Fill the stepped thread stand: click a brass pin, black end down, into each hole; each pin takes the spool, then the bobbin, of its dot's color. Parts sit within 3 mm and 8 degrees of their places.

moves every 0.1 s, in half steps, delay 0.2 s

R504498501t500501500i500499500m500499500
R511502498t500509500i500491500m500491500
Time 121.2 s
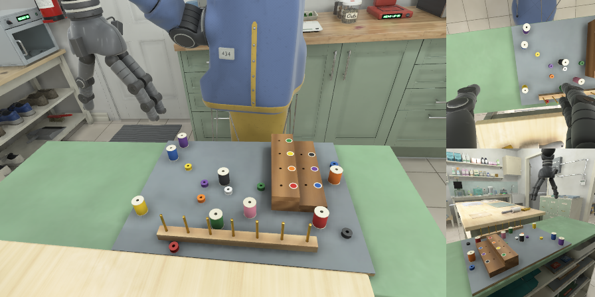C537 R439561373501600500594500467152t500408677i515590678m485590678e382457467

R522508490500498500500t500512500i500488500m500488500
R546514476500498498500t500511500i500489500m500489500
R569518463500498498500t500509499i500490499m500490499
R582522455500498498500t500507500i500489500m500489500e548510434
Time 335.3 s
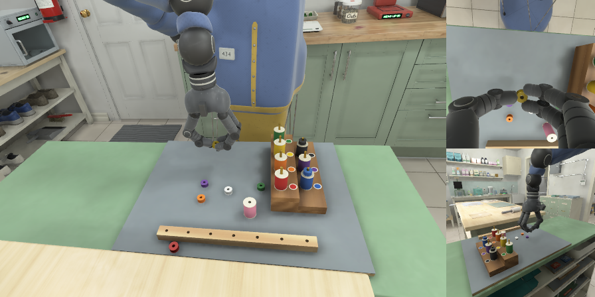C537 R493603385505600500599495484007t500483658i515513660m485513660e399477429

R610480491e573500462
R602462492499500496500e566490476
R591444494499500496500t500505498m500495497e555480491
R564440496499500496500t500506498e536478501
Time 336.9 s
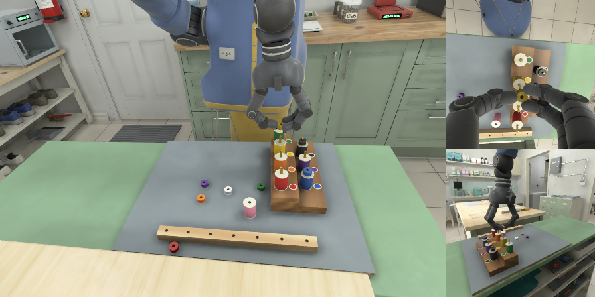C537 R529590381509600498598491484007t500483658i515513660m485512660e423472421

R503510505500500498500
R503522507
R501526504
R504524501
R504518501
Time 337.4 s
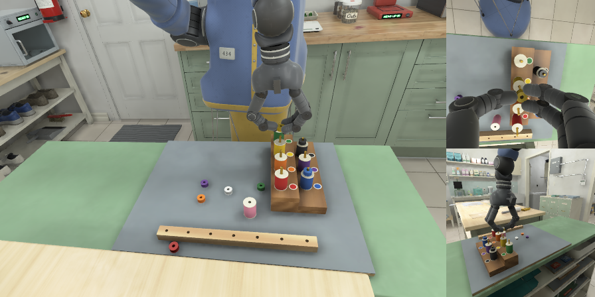C537 R529593382510599499598490484007t500483658i515513660m485512660e422475419

R502512502
R502506502
hold
hold
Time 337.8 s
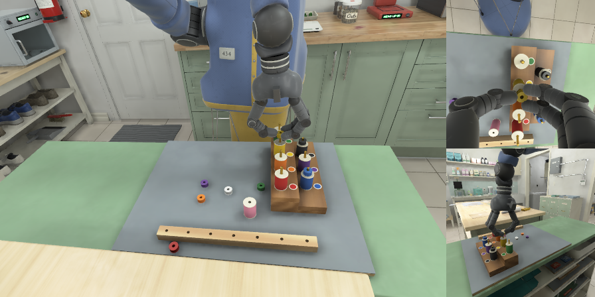C537 R529597382510599499598490484007t500483658i515513660m485512660e422477418

R502508500e498504498
R502518500e499510494
R502518500e500512492
R502512500e497510493
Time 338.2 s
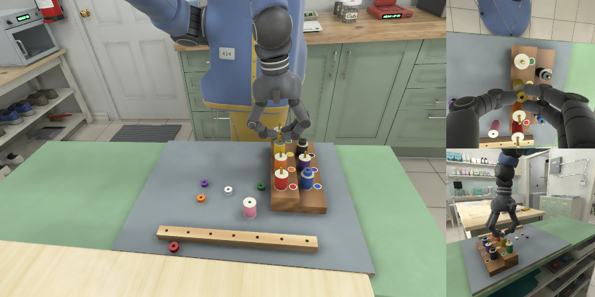C537 R529599382510599499598490484007t500483658i515513660m485512660e422478417

R502506502e497506495
hold
Ri500494496m500495497
R504500501t500505498
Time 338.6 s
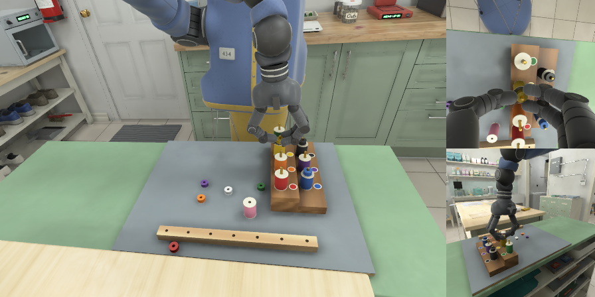C537 R529601382510599499598490484007t500483658i515513660m485513660e423478416

Rt500506498i500493496m500494497
Rt500504499i500495498m500496498
Rt500501500i500499500m500499500
Rt500499500i500501500m500501500
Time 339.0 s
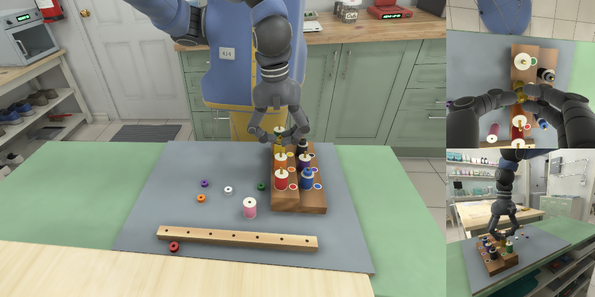C537 R529601382510599499598490484007t500483658i515513660m485512660e423478416

Rt500497500i500503500m500503500
Rt500496500i500504500m500504500
Rt500495501i500506500m500506500
Rt500492501i500508500m500508500
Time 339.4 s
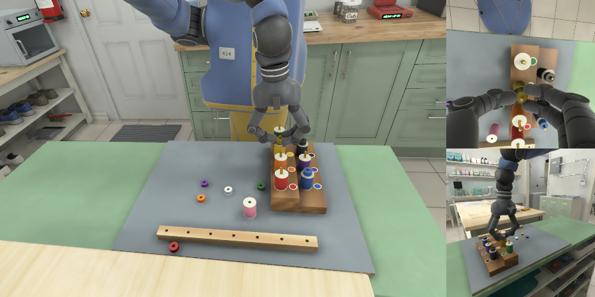C537 R529601382510599499598490484010t500482657i515515660m485514660e423478416

Rt500492502i500508500m500506500
Rt500492502i500503500
Rt500495502
R502496500t500502500
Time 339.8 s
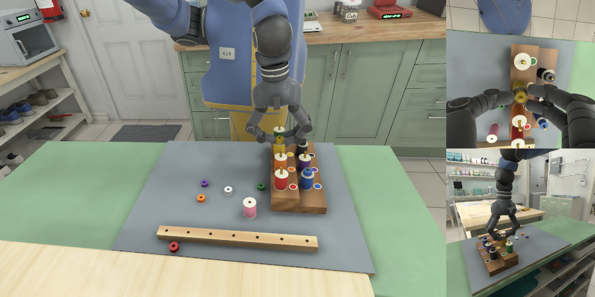C537 R529601382510599499598490484025t500475658i515523660m485522660e423479416

R502488502t500504500
R502476502
R502460502t500502500
R500454500
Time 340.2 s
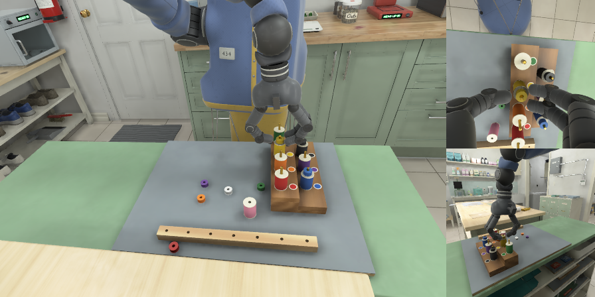C537 R529600382510599499598490484025t500475659i515522660m485522660e422477417

R491470494
R475492485e485494511
R448510473500500502500
R427520465501500504500
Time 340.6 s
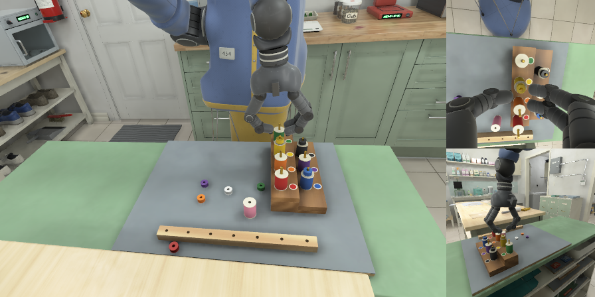C537 R527593381510599499598490484024t500476659i515522660m485522660e420474421

R416526461501500504500
R414530458499500504500
R414532458499500504500e460516508
R413532458499500506500
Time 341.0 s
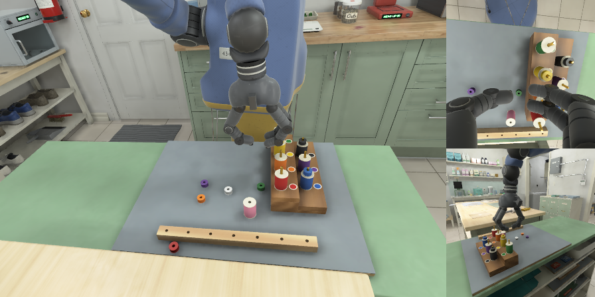C537 R510598373508600499598492484024t500476659i515522660m485522660e410478423

R414532458499500506500
R416534459
R420536460499500504500e473520503
R431534468499500506500
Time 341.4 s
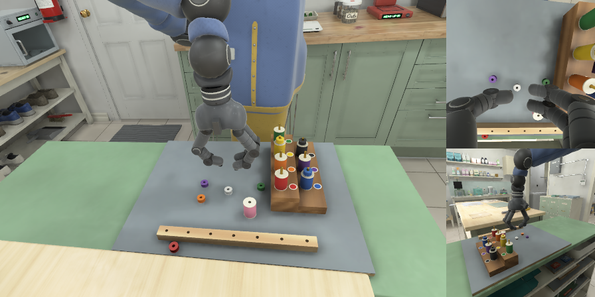C537 R490606364505600500599495484024t500476659i515522660m485522660e401482424

R453530478499500506500
R474526487
R489522494
R500518500
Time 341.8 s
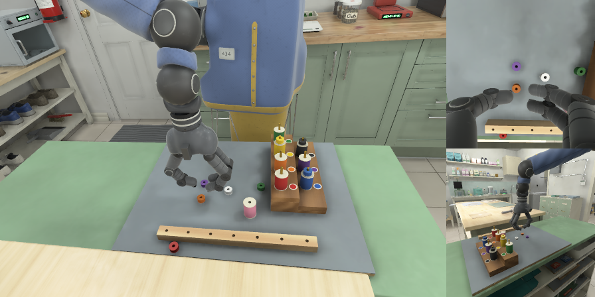C537 R476613357503600500599497484024t500476659i515522660m485522660e398485424

R504510501
R504504501
hold
hold
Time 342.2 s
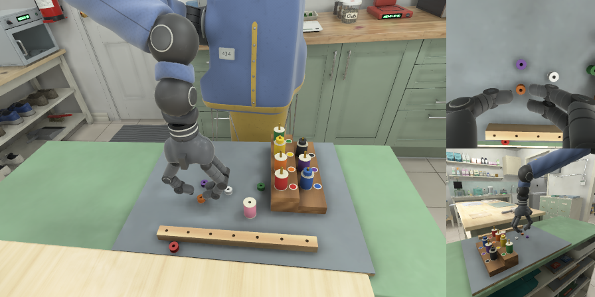C537 R475617356502600499599498484024t500476659i515522660m485522660e397487423

hold
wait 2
R502510502
R502520502
R502524502
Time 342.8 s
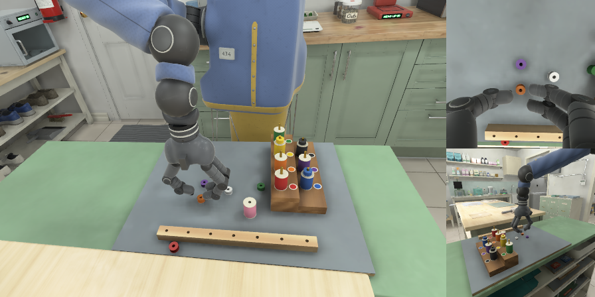C537 R476618357502600499599498484024t500476659i515522660m485522660e397488423

R502522500
R502516500e506510491
R502510502
hold
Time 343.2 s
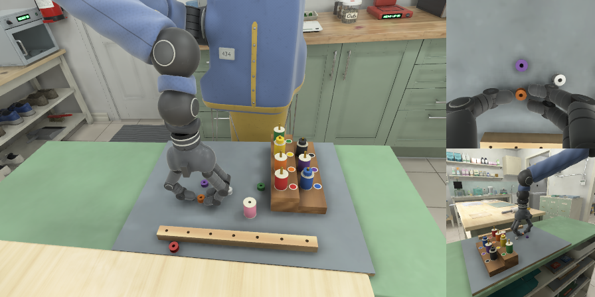C537 R475624356502600500599498484024t500476659i515522660m485522660e397491421

hold
R502500500
hold
Rt500503500i500495500m500495500
Rt500504500
R502498500i500495500m500495500
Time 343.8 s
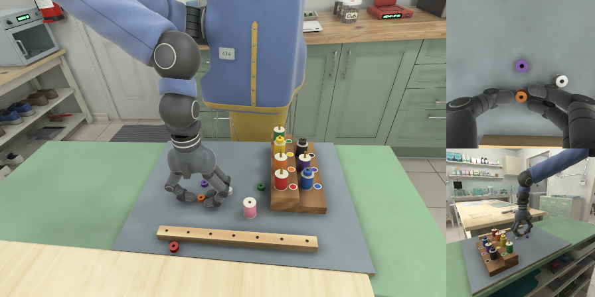C537 R475624357502600499599498484023t500477658i515522660m485522660e398491421

Rt500503501i500495500m500495500
Rt500503501i500495500m500495500
R504494503t500503500i500495500m500495500
R504492503t500504500i500495500m500495500
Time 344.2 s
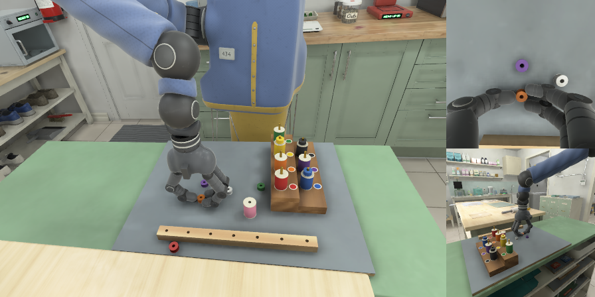C537 R475624357502600499599498484012t500481659i515515660m485515660e397491421

R502486500t500500499i500499499m500499499
R504478501t500502498i500498498m500498498
R513468505t500505496i500496497m500496497
R527460507t500507496i500495497m500495497
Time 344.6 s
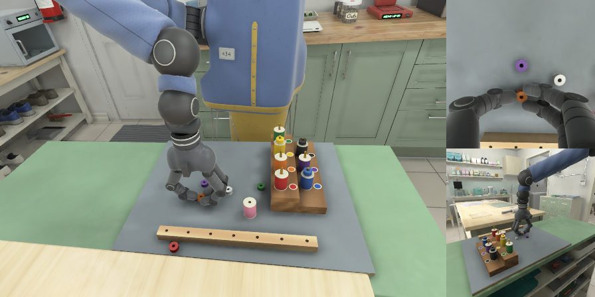C537 R476621357502600499599497484009t500482659i515513660m485513660e397489422

R553454511500500498500
R573452515501500496500i500494497m500494497e534478495
R584448517e542474494
R586446517500500498500e544478493
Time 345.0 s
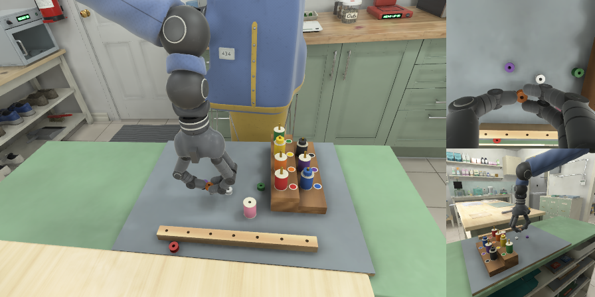C537 R486612359504600499599496484007t500483657i515513660m485513660e402484422

R590448520501500496500e542480492
R588448520499500496500e542480492
R586448519e544482493
R586448517501500496500e546484493
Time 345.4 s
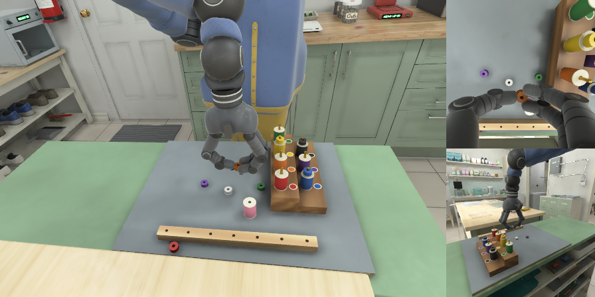C537 R505601362506600499599494484007t500483657i515513660m485513660e413478421

R582452516501500496500e542484494
R573458515499500496500e538486495
R551466510
R531476508
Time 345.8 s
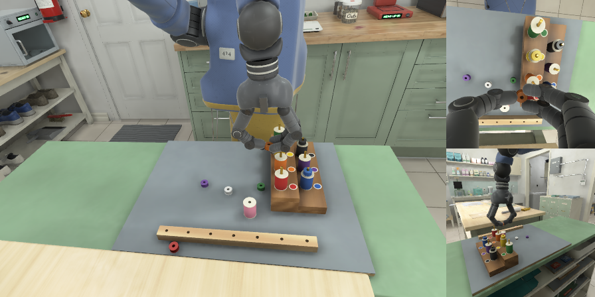C537 R523590365508600498598492484007t500483657i515513660m485513660e423474420

R515494505500500498500
R508510502
R502510500
R502506500
